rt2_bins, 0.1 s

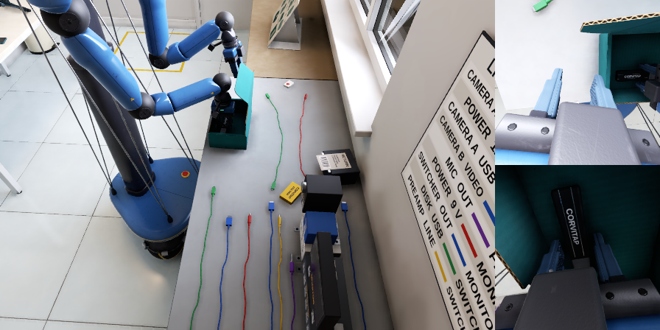R 364 112 760, 0 0 -100, 97 22 0, 43. L 363 302 915, 26 0 -97, 1 -100 0, 41. Base. Camera 805 -862 1720, -21 62 -75, 94 33 1

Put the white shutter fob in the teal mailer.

0 128 128 139 128 128 128 138 133 142 124 129 127 141 133 128 128 128
